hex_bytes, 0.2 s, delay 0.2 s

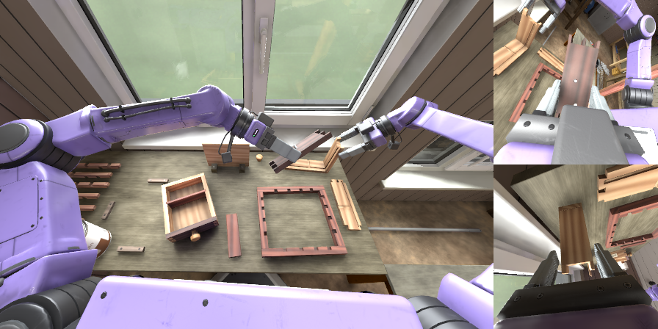R 352 449 424, -65 76 7, -11 0 -99, 68. L 107 311 277, 86 46 -23, 9 -57 -82, 56. Base. Head 3 53. Camera 583, 0 79 61, 100 0 0

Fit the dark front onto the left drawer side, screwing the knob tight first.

80080080080080080045A7F78188167FA80F82481B800800800800800
